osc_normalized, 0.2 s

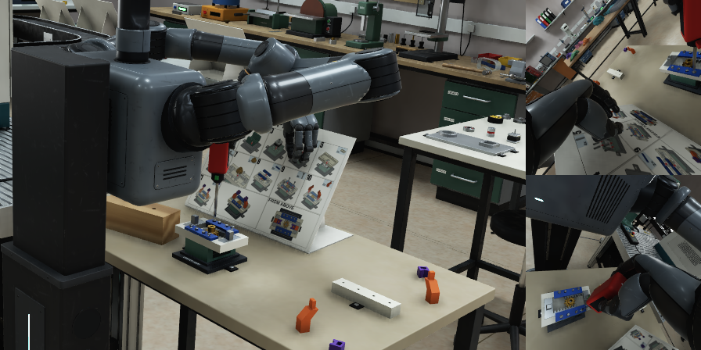R 328 33 268, -1 -1 -100, -71 70 0, 35, tips 22 20 124, 26 72 125, 6 70 124, -14 43 56. L 560 6 208, 0 0 -100, 34 94 0, 19, tips 17 -29 123, 25 -64 125, 6 -64 125, -13 -41 67. Base. Camera -892 -1221 734, 71 64 -29, 69 -72 8

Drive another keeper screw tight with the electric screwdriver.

[-0.001, -0.048, 0.038, 0.000, 0.001, -0.074, 0.58, -0.009, 0.001, 0.006, 0.000, 0.000, 0.000, 0.000, 0.000, 0.000, 0.000, 0.000, 0.000, 0.000, 0.000, 0.000, 0.000, 0.000, 0.000, 0.61, 0.000, 0.000, 0.000, 0.000, 0.000, 0.000, 0.000, 0.000, 0.000, 0.000, 0.000, 0.000, 0.000, 0.000, 0.000]
